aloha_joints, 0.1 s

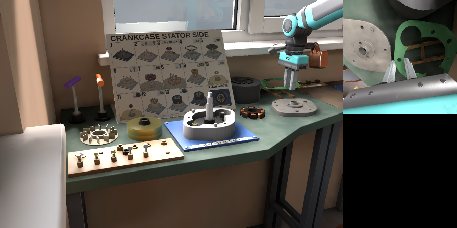R joints 63 3 112 0 65 91, 331 -529 58, 0 0 -100, 44 -90 0, 24. Base. Camera 611 690 396, 14 -92 -36, -99 -14 -1
[1.099, 0.049, 1.953, 0.003, 1.140, 1.590, 0.22, 0.000, 0.000, 0.000]

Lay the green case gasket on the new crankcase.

[1.062, -0.038, 1.951, 0.004, 1.230, 1.628, 0.18, 0.000, 0.000, 0.000]
